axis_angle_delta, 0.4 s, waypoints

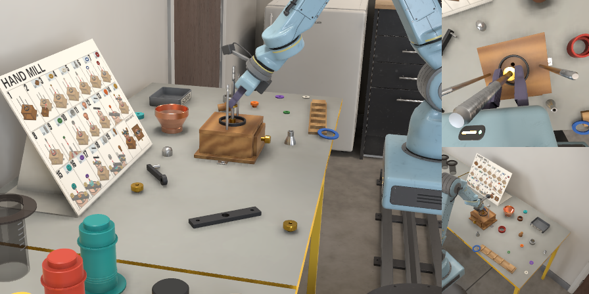R 558 115 888, 59 -1 -81, 0 -100 1, 21. Base. Camera 232 1560 1312, 23 -91 -35, -97 -25 2

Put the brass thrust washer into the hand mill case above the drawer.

position: -0.1 0.0 -3.1; rotation: 0.89 0.36 -0.27 0.2; gripper: 0.1
